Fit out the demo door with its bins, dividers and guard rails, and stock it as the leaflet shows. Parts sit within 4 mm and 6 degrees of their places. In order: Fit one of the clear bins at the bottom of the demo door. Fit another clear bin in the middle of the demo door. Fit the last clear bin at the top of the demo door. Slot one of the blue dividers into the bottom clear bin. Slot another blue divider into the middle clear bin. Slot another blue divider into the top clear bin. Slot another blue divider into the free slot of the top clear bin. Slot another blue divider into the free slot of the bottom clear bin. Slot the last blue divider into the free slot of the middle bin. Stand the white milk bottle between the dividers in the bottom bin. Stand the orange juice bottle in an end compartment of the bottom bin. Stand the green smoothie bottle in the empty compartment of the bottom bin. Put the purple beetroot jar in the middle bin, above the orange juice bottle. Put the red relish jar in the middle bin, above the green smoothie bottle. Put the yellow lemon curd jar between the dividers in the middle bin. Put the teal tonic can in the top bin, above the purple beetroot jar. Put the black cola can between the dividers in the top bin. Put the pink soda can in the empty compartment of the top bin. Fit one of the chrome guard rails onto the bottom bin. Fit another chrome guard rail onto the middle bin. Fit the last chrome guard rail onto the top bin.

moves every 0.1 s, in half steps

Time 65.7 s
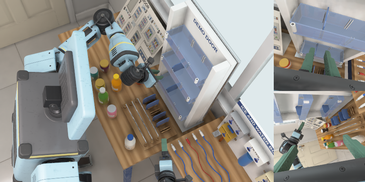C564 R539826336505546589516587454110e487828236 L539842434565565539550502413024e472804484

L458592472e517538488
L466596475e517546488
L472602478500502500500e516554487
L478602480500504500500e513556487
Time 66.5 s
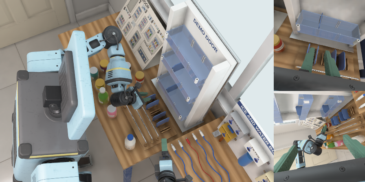C564 R539826336505546589516587454110e487828236 L526889424567565536547501412024e478827478

L490604490500504500500e502558481
L493586492e501548483
L497564495500502500500e498536486
L498536499e498520493
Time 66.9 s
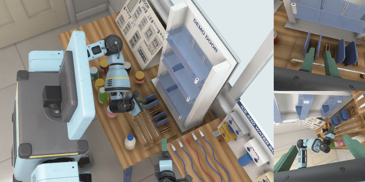C564 R539826336505546589516587454110e487828236 L525906423568565535545501411024e478838474

hold
hold
hold
hold
L508514503
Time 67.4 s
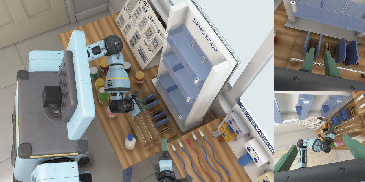C564 R539826336505546589516587454110e487828236 L525906423568565535545501411024e478838474

L517528508
L520536511
L521538512
L520536511e501510493
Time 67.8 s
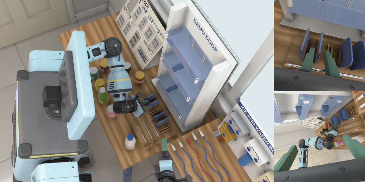C564 R539826336505546589516587454110e487828236 L529915425568565535545501411024e477842473

L517532508e503508492
L509518505
L502506501
hold
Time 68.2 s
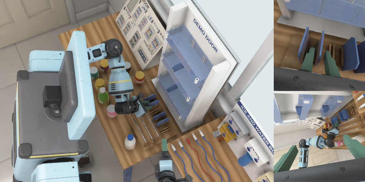C564 R539826336505546589516587454110e487828236 L531918426568565535545501411024e478843472

L500500500500500500476
L500500500
hold
hold
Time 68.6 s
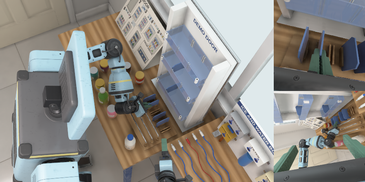C564 R539826336505546589516587454110e487828236 L531918426568565535545501411003e478843472

hold
hold
L500480500
L500460500
L501442498e504466511
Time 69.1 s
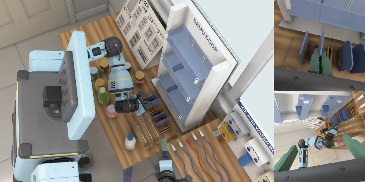C564 R539826336505546589516587454110e487828236 L531914426568565535545501411003e477841473

L498428496e506458512
L499410492e506452512
L500398490e504448511
L500392490e504444508
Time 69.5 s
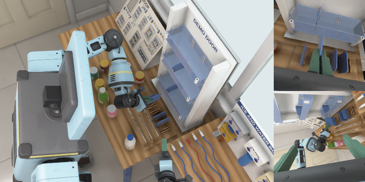C564 R539826336505546589516587454110e487828236 L531891424568565535545501411003e478830476

L500394487e506444505
L501396486e507444501
L503394487e504444498
L503392487e502442497
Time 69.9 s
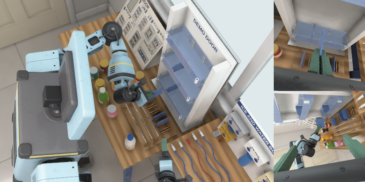C564 R539826336505546589516587454110e487828236 L532867421568565535545501411003e479818477

L503394487e503442492
L503396487e503444490
L506392487e500442490
L507392488e498438486
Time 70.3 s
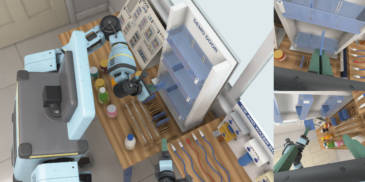C564 R539826336505546589516587454110e487828236 L533844418568565535545501411003e480805475

L507392488e492422484
L509396489e488420483
L510394487e482414481
L513394487e480422477
